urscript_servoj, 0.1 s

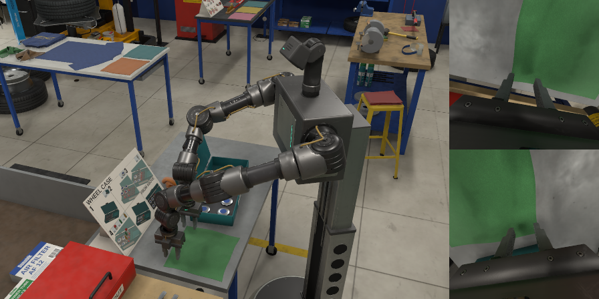R joints 75 0 -122 68 -55 -2 -83, 517 -62 886, 0 1 -100, 90 -43 0, 39. L joints 73 -4 -123 39 -56 12 26, 602 100 887, 0 0 -100, -90 44 0, 41. Torso joints 932. Base. Camera 557 1325 2168, -12 -83 -54, -99 15 -2
servoj([1.3167, 0.0060, -2.1306, 1.1817, -0.9566, -0.0341, -1.4549]) # right
rq_move(164) # right
servoj([1.2750, -0.0738, -2.1541, 0.6801, -0.9767, 0.2145, 0.4573]) # left
rq_move(159) # left
set_torso([0.932])
set_base([0.000, 0.000, 0.0000])

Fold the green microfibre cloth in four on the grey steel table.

servoj([1.3123, 0.0029, -2.1326, 1.1726, -0.9539, -0.0330, -1.4584]) # right
servoj([1.2695, -0.0777, -2.1582, 0.6674, -0.9729, 0.2191, 0.4533]) # left
set_base([0.000, 0.000, -0.0002])
